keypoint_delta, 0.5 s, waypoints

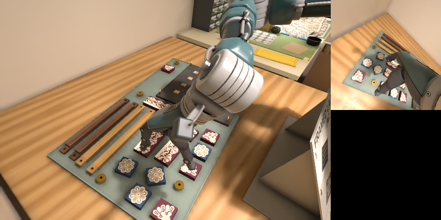R 16 371 276, 7 99 -11, -83 12 54, 96, tips 15 -12 123, 23 106 124, 6 106 125, -10 40 66, -21 39 60. Base. Camera 522, 2 66 75, 100 -3 0

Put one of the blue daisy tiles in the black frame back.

R500491473486516527482489525i499500500m499500500r500500500l501499500
